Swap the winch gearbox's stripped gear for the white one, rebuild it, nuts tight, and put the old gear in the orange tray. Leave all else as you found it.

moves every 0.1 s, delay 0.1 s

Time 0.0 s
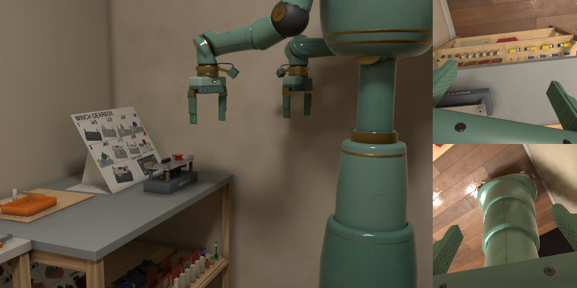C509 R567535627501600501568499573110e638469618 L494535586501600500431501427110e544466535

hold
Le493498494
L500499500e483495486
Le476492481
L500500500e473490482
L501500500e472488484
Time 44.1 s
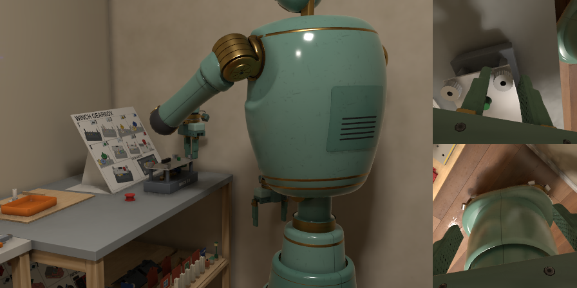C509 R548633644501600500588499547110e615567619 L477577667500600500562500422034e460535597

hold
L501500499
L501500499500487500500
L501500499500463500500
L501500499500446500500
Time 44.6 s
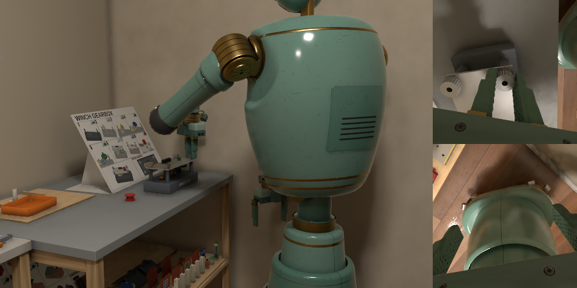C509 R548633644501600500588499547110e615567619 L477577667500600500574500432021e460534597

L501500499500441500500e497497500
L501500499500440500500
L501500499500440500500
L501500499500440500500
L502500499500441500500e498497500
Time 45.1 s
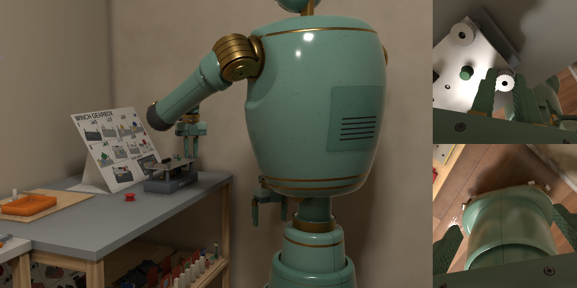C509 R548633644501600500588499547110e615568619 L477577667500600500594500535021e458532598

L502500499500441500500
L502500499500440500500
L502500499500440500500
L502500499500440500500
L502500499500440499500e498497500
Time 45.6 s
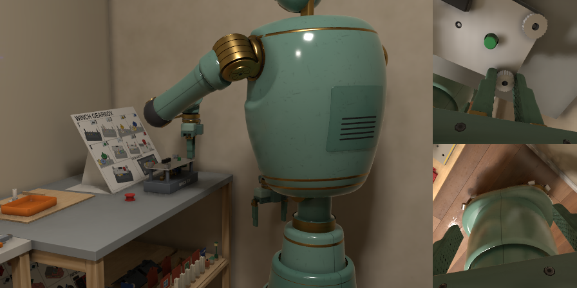C509 R548633644501600500588499547110e615567619 L476577667499600500498500600021e455528598

L502500499500441499500
L502500499500441500500
L502500500500440500500
L502500500500440500500
L502500500500440499500
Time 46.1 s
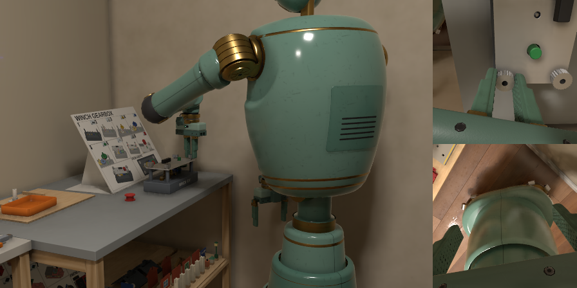C509 R548633643501600500588499547110e615567619 L477577667499600500414500552021e454526598

L502500500500440499500e498497500
L502500500500441500500
L502500500500441500500
L502500500501440500500
L501499500501441500500
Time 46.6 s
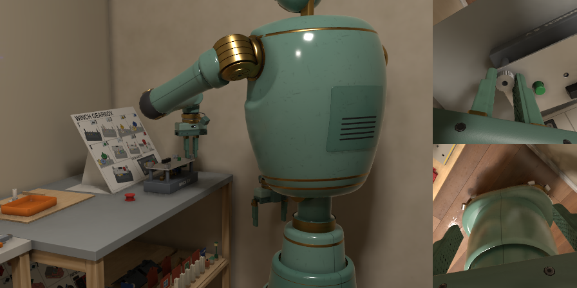C509 R548633644501600500588499547110e615567619 L477577667499600500423500436021e452522599

L501499500500441499500
L501498499500441499500e498496501
L501497499500441500500
L501497500500454500500
L501498500500477500500
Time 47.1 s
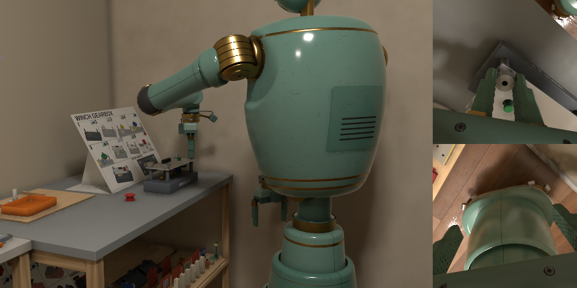C509 R548633644501600500588499547110e615568619 L477576667500600500510500400021e451519599

hold
hold
L501488500500507500500
L501478502500515500500
L500478511500530500500
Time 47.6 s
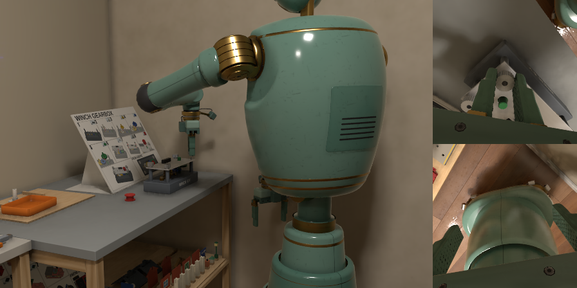C509 R548633644501600500588499547110e615568619 L477573667500600500514500401021e451518599

L501485520500544500500
L501493526500549500500
L501501528500550500500e522508522
L501508527501551500500
L501515523501551501500
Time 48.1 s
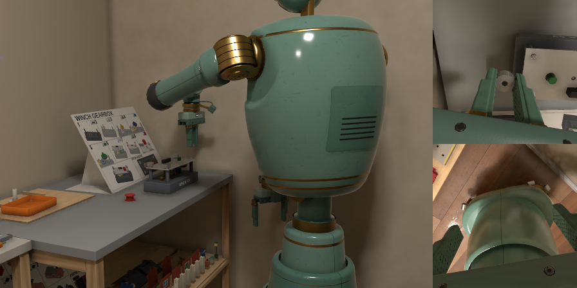C509 R548633644501600500588499547110e615567619 L477569681501600499429500430021e460518610

L500522515501551501500
L500528507501551500500
L500530502501551500500
L499530499501551501500
L500530499501551501500
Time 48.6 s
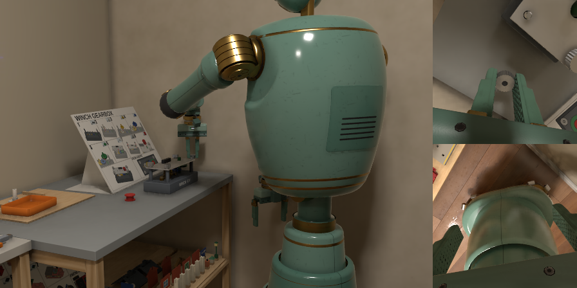C509 R548633644501600500588499547110e615568619 L478582685501600499400501509021e466524613

L500530500501548500500
L500529500501533500500
L500526499501516501500
L500519499500506501500
L500512500
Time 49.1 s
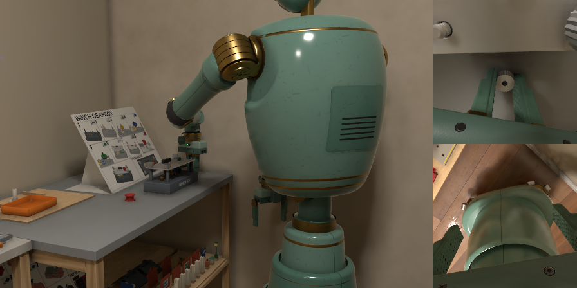C509 R548633644501600500588499547110e615568619 L477597685500600500423500564021e471530613

hold
L500501499501500500500
hold
hold
L500500500500500500513
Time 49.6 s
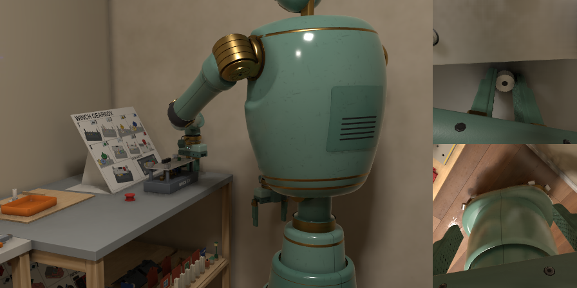C509 R548633644501600500588499547110e615567619 L477599685500600500424500565021e473531613

hold
hold
hold
L500497499
L500486499500503500500
L500472500500509500500
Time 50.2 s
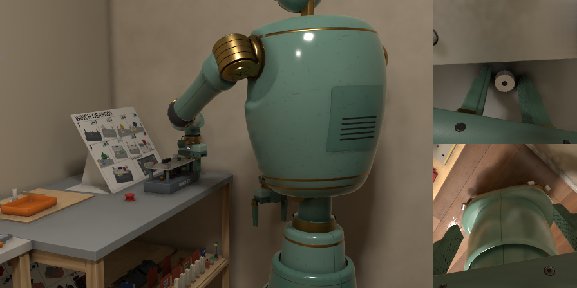C509 R548633644501600500588499547110e615568619 L477598685500600500424500565034e471530613

L501459500500526500500
L500450500499542500500
L500447500499549500500
L499449498499551500500
L491461486500552500500
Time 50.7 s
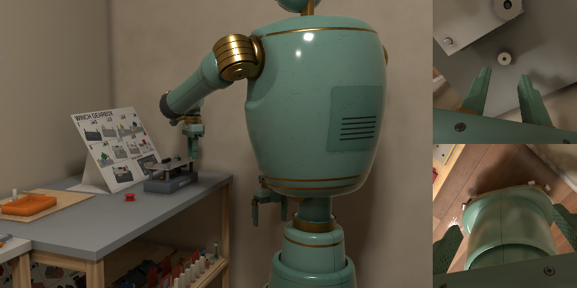C509 R548633644501600500588499547110e615567619 L477577685500600500469500595034e465523613

L482475472500552500500
L475491461499551500500
L472502457499551500500
L471506456499552500500
L471507456499552500500
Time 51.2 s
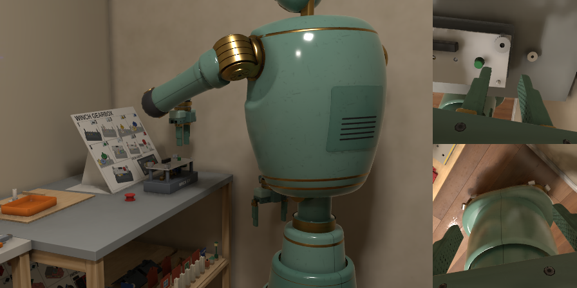C509 R548633644501600500588499547110e615568619 L467566670500600501560500580034e453522599

L471507455499551500500
L471507455499551500500e488510455
L471507456499551500500e492509455
L472507457499550500500
L476507463499543500500
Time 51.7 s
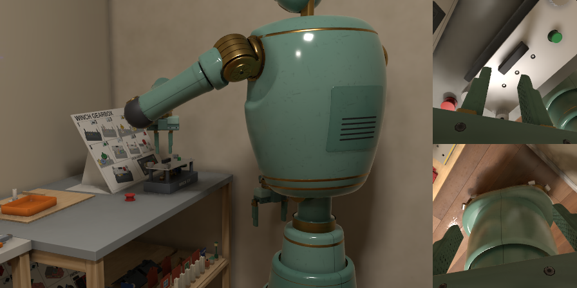C509 R548633644501600500588499547110e615568619 L452570646500600500600500496034e445527574

L481506471499534500500
L489503484500520500500
L497501495
hold
hold
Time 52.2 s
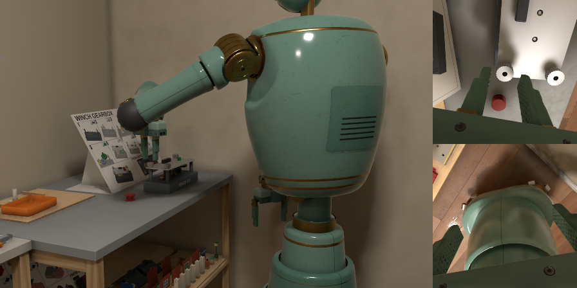C509 R548633644501600500588499547110e615567619 L444572634500600501585500447034e444528561

hold
hold
L500508499500501500500
L500514499500503500500
L501513499
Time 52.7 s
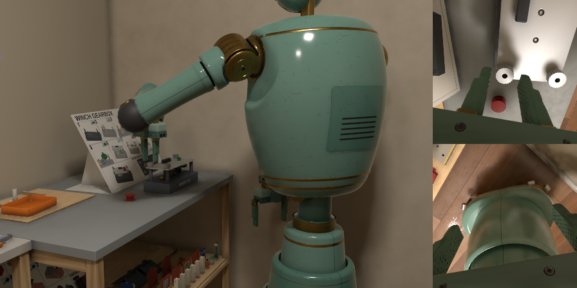C509 R548633644501600500588499547110e615567619 L444576633500600500584500446034e445529561

L501508500500501500466
hold
hold
hold
L500501500500496500500
L500501500500476500500
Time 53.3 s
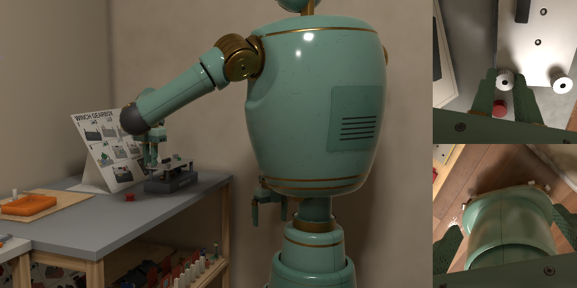C509 R548633644501600500588499547110e615567619 L444578633500600500583500445021e445530561

L500501500500453500500e499498500
L501501500500442500500
L501501500500440500500
L501501500500440500500
L501501500500440500500
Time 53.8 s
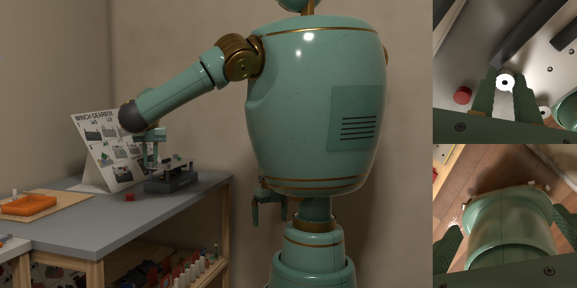C509 R548633643501600500588499547110e615567619 L444578634500600500595500532021e444527561

L501501499500440500500e498497500
L501501499500440500500
L501501500500440500500
L501501500500440500500
L501501500500440499500
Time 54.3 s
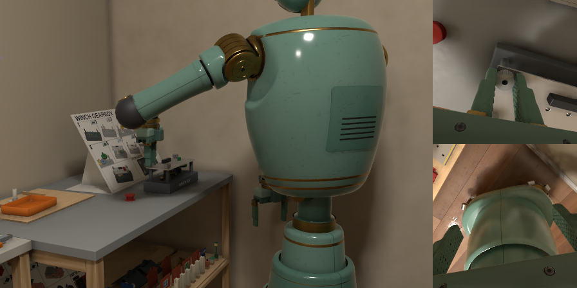C509 R548633644501600500588499547110e615567619 L444577634500600500523500597021e442525561

L501501499500440499500
L501501499500440500500
L501501499500440500500e499498500
L501501500500440500500
L501501500500440500500
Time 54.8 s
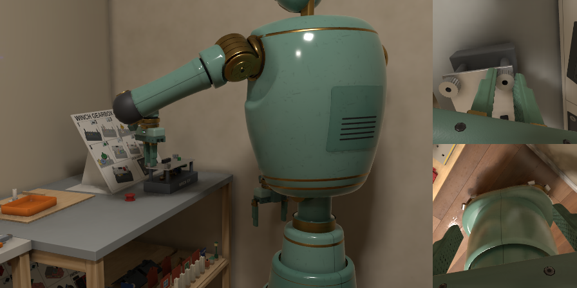C509 R548633644501600500588499547110e615568619 L444577634500600500423500563021e441523561

L501501499500440499500
L501501499500440499500
L501501499500440500500
L501501499500440500500
L501501499500440500500
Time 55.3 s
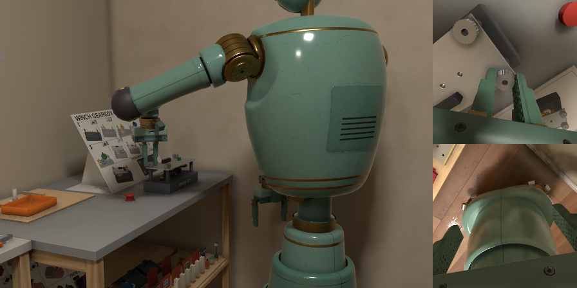C509 R548633644501600500588499547110e615568619 L444577634500600500414500449021e440519561

L501501499500440500500e500499500
L501501499500440499500
L501501499500439499500
L501501499500439500500
L501501499500444500500
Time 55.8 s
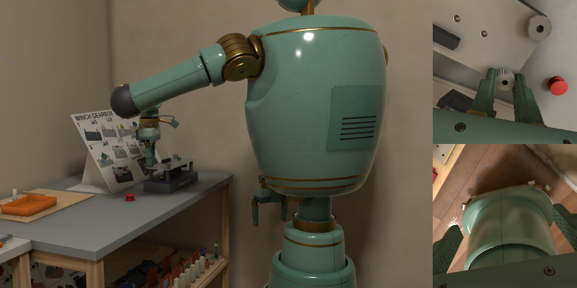C509 R548633644501600500588499547110e615567619 L444577634500600500510500400021e439518561

L501501499500465500500
L501501499500487500500
hold
hold
L501501499500500500513
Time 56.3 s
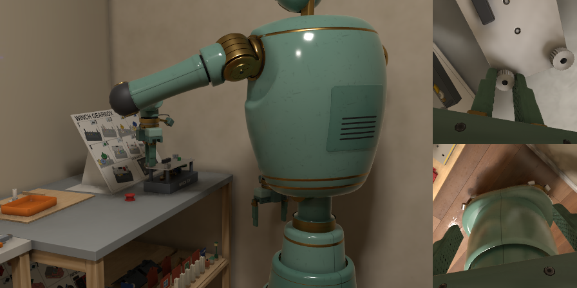C509 R548633644501600500588499547110e615567619 L444577634500600500550500413021e439517561

hold
hold
L500499500
L500499500500504500500
L500499500500525500500
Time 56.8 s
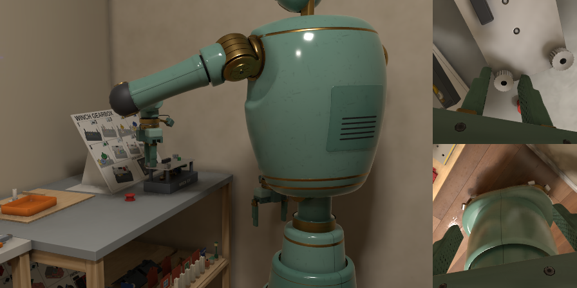C509 R548633644501600500588499547110e615567619 L444578633500600500549500413034e439517561

L500500500500547500500
L501500500500557500500
L501500500500559500500
L500499500500560500500e502507500
L500499500500559500500
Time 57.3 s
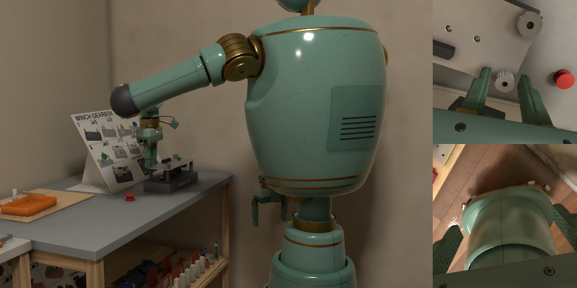C509 R548633644501600500588499547110e615567619 L444578634500600500461500408034e439518561

L500500500500559500500
L500499500500559500500
L500500499500560500500
L500500499500560500500
L500500500500559500500
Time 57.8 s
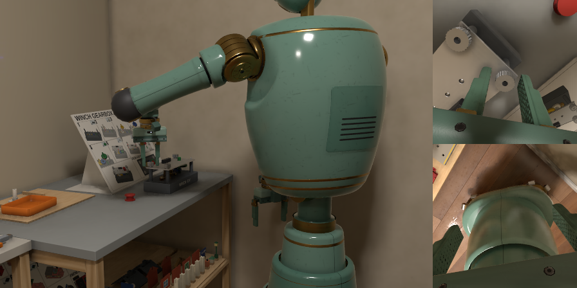C509 R548633644501600500588499547110e615568619 L444578633501600500400501496034e440521561

L501500500500559500500e504507501
L501500500500559501500
L500499500500559501500
L500499500500559500500
L500500500500560500500
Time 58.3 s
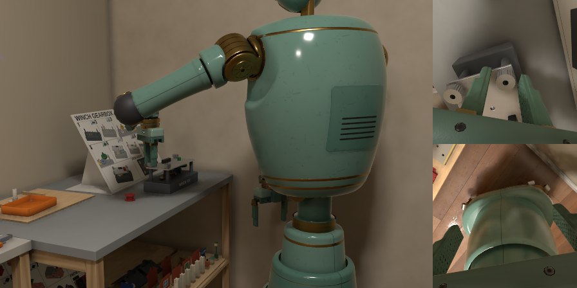C509 R548633644501600500588499547110e615567619 L444577634500600500452500588034e442523561

L500500500500560500500e503507500
L500499500500559500500
L500499499500559500500
L500500500500559500500
L500500500500559500500
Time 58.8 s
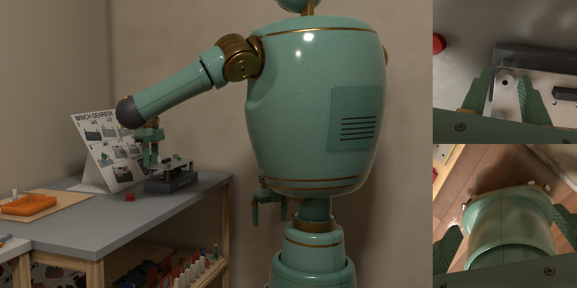C509 R548633644501600500588499547110e615568619 L444577633500600499558500581034e443526561

L501500500501555500466e504507499
L501499500501535500500
hold
hold
L500499500500496500500
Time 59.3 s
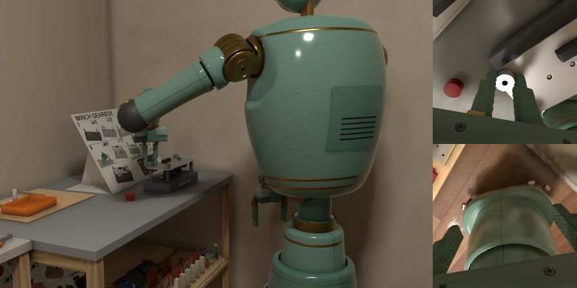C509 R548633644501600500588499547110e615568619 L444578633500600500595500530021e444528561

L500499500500475500500
L500499500500452500500
L500499500500443500500
L501499500500441500500e498496500
L501499500500440500500
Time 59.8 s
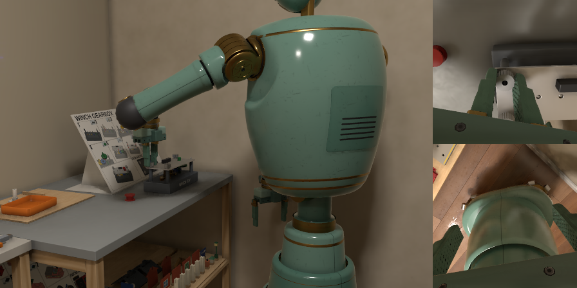C509 R548633644501600500588499547110e615568619 L444578634500600500554500584021e443526561

L501499500500441500500
L501499499500441500500
L501499499500441500500
L501499500500441500500
L501499500500440500500e499498500
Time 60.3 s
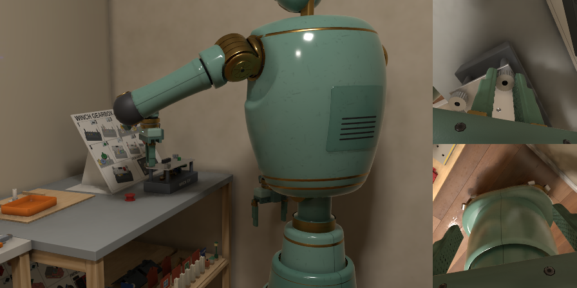C509 R548633644501600500588499547110e615567619 L444577634500600500439500579021e441523561

L501499500500440500500
L501499499500441500500
L501499499500441500500
L501499499500441500500
L501499499500440500500
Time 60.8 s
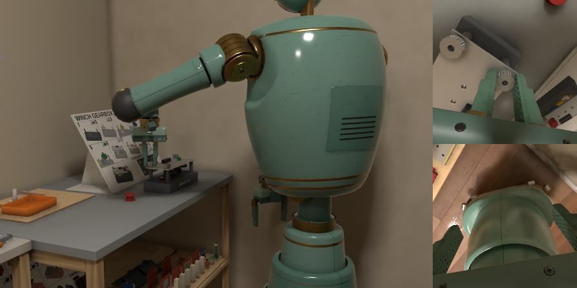C509 R548633644501600500588499547110e615567619 L444577634500600500400500490021e440521561

L501499499500440500500
L501499499500441500500
L501499499500441500500e500500500
L501499499500441500500
L501499499500441500500
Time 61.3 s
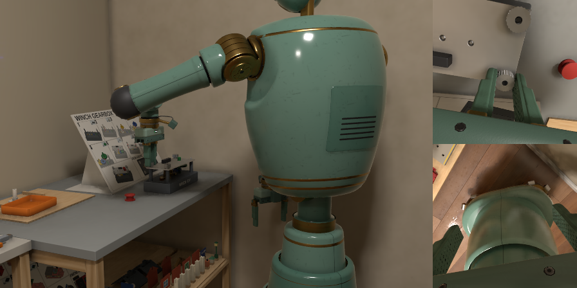C509 R548633644501600500588499547110e615567619 L444577634500600500466500406021e440519561

L501499499500440500500
L501499499500444500500
L501499499500466500500
L501499499500488500500
hold
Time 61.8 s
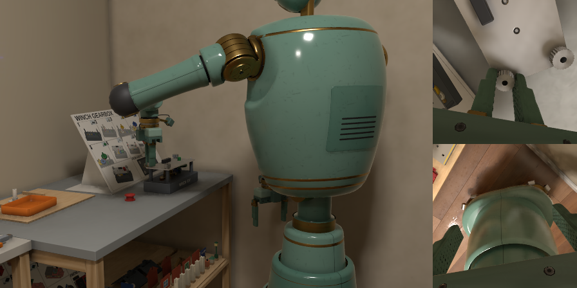C509 R548633644501600500588499547110e615567619 L444577634500600500549500413021e439517561

hold
L501499499500501500513
hold
hold
L500500500500500500500
